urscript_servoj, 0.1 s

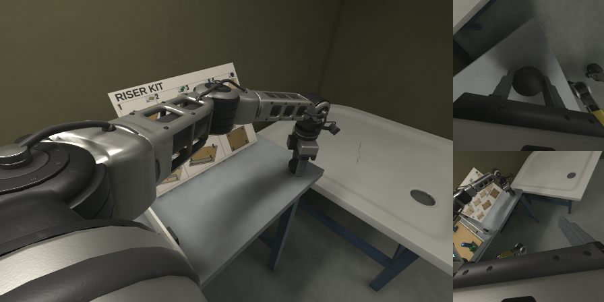R joints 92 108 -50 134 -45 67 1, 297 -258 1137, 52 62 -58, 63 -74 -22, 110. L joints 80 31 -93 47 -91 77 -27, 588 300 780, 1 0 -100, -68 -73 -1, 52. Torso joints 345. Base. Head 50 38. Camera 96 66 1231, 51 60 -62, 77 -64 0
servoj([1.5986, 1.8802, -0.8729, 2.3302, -0.7808, 1.1610, 0.0093]) # right
rq_move(0) # right
servoj([1.3915, 0.5416, -1.6297, 0.8176, -1.5836, 1.3507, -0.4706]) # left
rq_move(135) # left
set_torso([0.345])
set_base([0.000, 0.000, 0.0000])
set_head([0.8722, 0.6637])

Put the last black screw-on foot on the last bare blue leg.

servoj([1.5993, 1.8817, -0.8734, 2.3307, -0.7798, 1.1610, 0.0082]) # right
servoj([1.4182, 0.5572, -1.6265, 0.8481, -1.5821, 1.3778, -0.4569]) # left
rq_move(158) # left
